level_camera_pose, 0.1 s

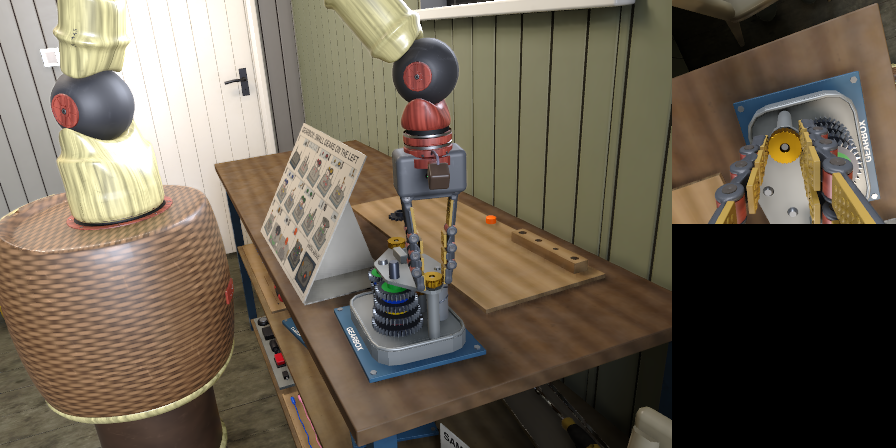R 106 349 684, 0 100 0, -100 0 -3, 27. Base. Camera 494, -4 36 93, 100 10 0
R526587421500600500400500497027 B500500500

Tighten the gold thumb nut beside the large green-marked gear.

R526587421500600500409500542018
